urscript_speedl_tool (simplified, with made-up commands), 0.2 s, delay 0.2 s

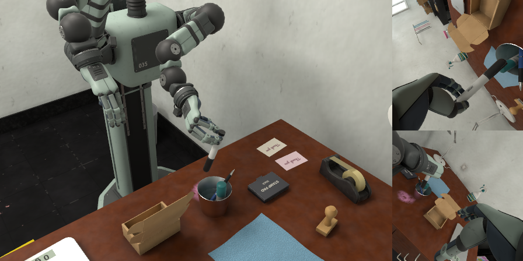R -203 509 764, 0 100 0, 60 0 -80, 81, tips 13 -10 103, 18 89 104, 3 90 105, -11 90 102. L 53 574 747, 85 42 -31, 31 7 95, 13, tips 13 -26 104, 20 -51 105, 5 -51 105, -8 -36 46. Camera 802, 0 60 80, 100 0 0

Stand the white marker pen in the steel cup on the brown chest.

right: speedl(in_tool([0.000, 0.000, 0.000, 0.00, 0.00, 0.00]), a=5)
right: rq_move(0)
right: set_thumb([0.000, 0.000, 0.000])
right: set_index([0.000, 0.000, 0.000])
right: set_middle([0.000, 0.000, 0.000])
right: set_ring([0.000, 0.000, 0.000])
left: speedl(in_tool([0.031, -0.018, -0.029, 0.09, -0.40, 0.14]), a=5)
left: rq_move(255)
left: set_thumb([0.000, 0.000, 0.000])
left: set_index([0.000, 0.000, 0.000])
left: set_middle([0.000, 0.000, 0.000])
left: set_ring([0.000, 0.000, 0.000])
